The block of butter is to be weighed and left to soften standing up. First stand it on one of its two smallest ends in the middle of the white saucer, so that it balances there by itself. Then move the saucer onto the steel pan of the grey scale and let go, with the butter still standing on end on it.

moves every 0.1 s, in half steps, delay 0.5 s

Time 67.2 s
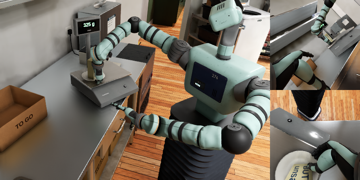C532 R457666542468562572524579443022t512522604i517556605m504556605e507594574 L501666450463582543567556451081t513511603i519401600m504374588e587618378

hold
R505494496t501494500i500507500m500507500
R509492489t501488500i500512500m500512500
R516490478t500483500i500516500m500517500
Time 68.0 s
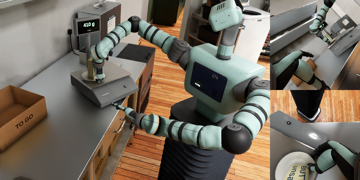C532 R458663539468562572524579444028t513519604i517560605m504560605e507594573 L501666450463582543567556451081t513511603i519401600m504374588e587618378

R534480449
R528482457
R523484467
R516488478
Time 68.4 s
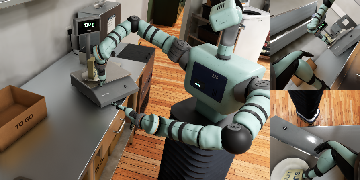C532 R463660531468561572524579444073t513497605i517583606m504582605e506593571 L501666450463582543567556451081t513511603i519401600m504374588e587618378

R510492486
hold
hold
R504496499
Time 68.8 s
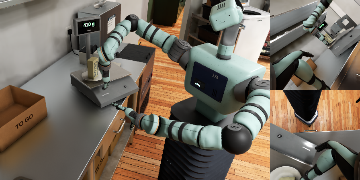C532 R469657521468561572524579444081t512489603i517589604m504589605e503590565 L501666450463582543567556451081t513511603i519401600m504374588e587618378

hold
hold
hold
hold
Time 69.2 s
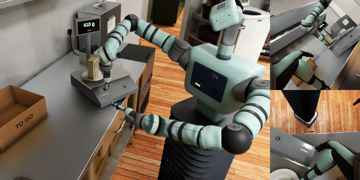C532 R470656518468562572524579444081t512489603i517589604m504589605e502589563 L501666450463582543567556451081t513511603i519401600m504374588e587618378

hold
hold
hold
hold
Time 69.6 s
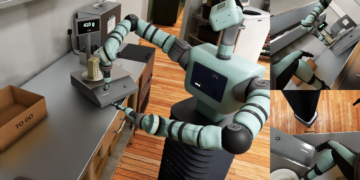C532 R470656518468562572524579443081t512489603i517589604m504589605e502589563 L501666450463582543567556451081t513511603i519401600m504374588e587618378

hold
hold
hold
hold
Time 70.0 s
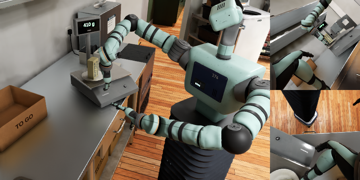C532 R470656518468562572525579443081t512489603i517589604m504589605e502589563 L501666450463582543567556451081t513511603i519401600m504374588e587618378

hold
hold
hold
hold
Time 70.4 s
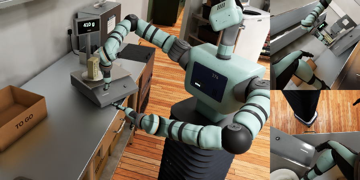C532 R470656518468562572525579443081t512489603i517589604m504589605e502589563 L501666450463582543567556451081t513511603i519401600m504374588e587618378

hold
hold
hold
hold
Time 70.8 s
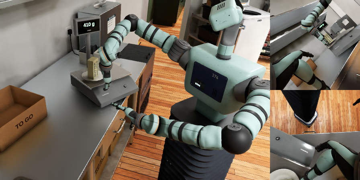C532 R470656518468562572525579443081t512489603i517589604m504589605e502589563 L501666450463582543567556451081t513511603i519401600m504374588e587618378

done
